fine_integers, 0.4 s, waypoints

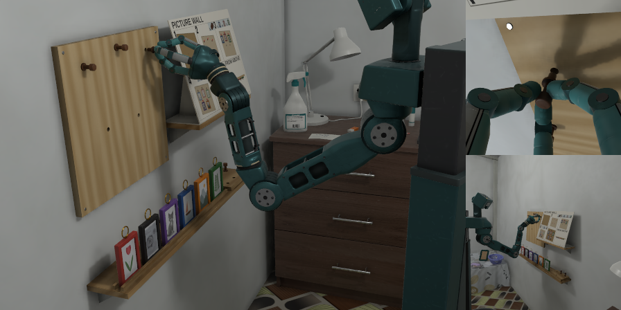R 572 303 1286, 76 57 32, -17 64 -75, 9, tips 0 -12 152, 11 7 152, -11 7 151. Base. Camera -629 1132 1473, 71 -63 -32, -67 -74 -4
57190,30275,128558,-8739,8883,-2251,877,0,-1166,15188,1140,658,15155,-1145,661,15134,0,0,0

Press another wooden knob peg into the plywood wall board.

58583,30916,128492,-8736,8879,-2243,0,0,46,14515,-150,-436,14341,58,-341,14335,14,0,-4
